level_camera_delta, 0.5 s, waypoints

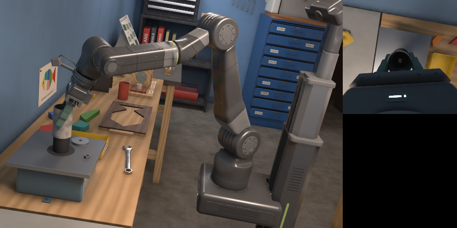R -257 436 1022, -40 91 -9, -23 0 97, 51. Base. Camera 648, 5 34 94, 99 -16 0

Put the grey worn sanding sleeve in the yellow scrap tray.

R502443501500500500494 B500500500
